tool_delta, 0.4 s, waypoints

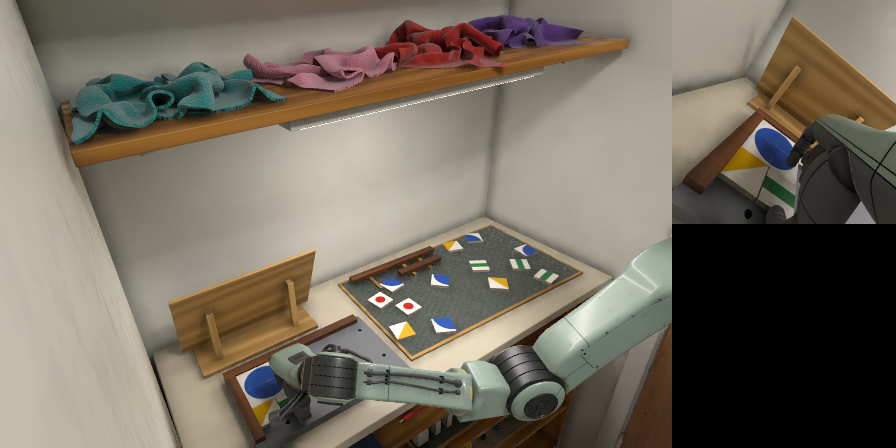R -142 732 610, -11 98 18, -51 -21 84, 35, tips 20 19 134, 21 93 136, 8 53 82, -14 49 74. Camera 769, -3 48 88, 100 6 0

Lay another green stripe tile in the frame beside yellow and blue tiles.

R459502479501500500499t501501500i500500500m500499507r500500504
